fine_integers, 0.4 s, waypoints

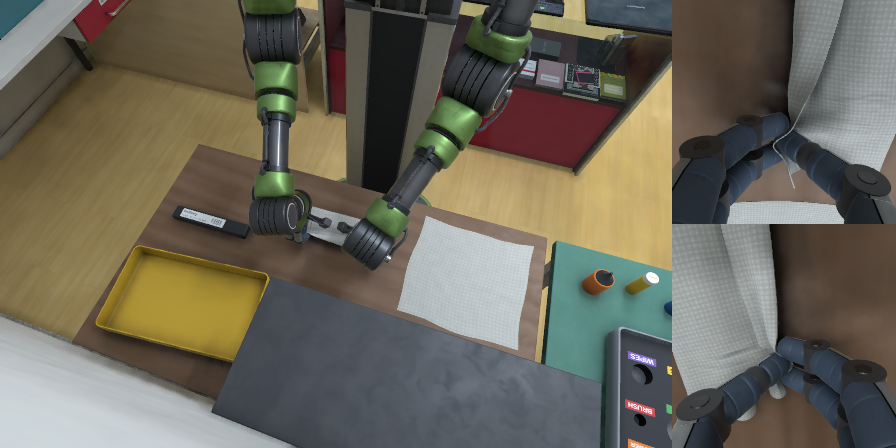R 356 -113 30, -7 0 -100, 100 -4 -7, 0, tips 0 -5 146, 12 5 147, -12 4 148. L 362 72 29, -7 0 -100, -100 5 7, 0, tips 0 4 145, 12 -5 147, -12 -5 148. Base. Camera 763 120 902, -45 -16 -88, -29 96 -2
35611,-11267,2970,-22301,-21405,727,0,0,-466,14560,1152,460,14725,-1151,388,14795,36177,7188,2927,21343,-22346,-789,0,0,360,14521,1151,-546,14718,-1152,-487,14792,0,0,0

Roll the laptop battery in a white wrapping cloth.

36145,-11265,2789,-22372,-21474,576,0,0,-621,14354,1151,612,14523,-1152,589,14494,36808,7155,2669,21451,-22463,-498,0,0,614,14373,1152,-699,14520,-1151,-643,14497,5,0,0
